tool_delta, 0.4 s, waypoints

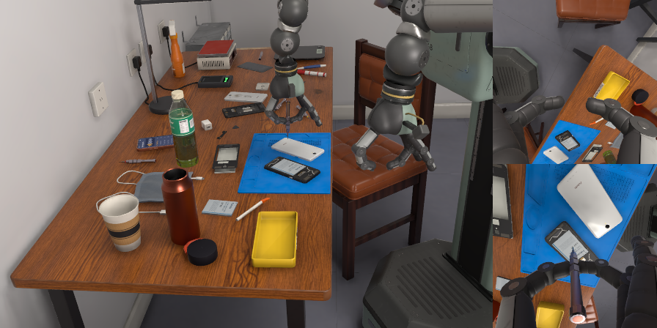R 65 639 1335, 0 100 1, 98 0 21, 5, tips 0 -13 129, 23 81 144, 0 10 131, -23 81 144. L 223 553 913, -17 98 -6, -94 -18 -29, 26, tips 0 23 129, 23 -102 129, 0 -21 131, -23 -102 129. Base. Camera 770, -4 49 87, 100 8 0

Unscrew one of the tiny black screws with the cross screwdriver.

R501500500500500500495t500521485i500501500m500466467r500500500 L500500500500500500501t500501500i500500500m500500500 B495502550
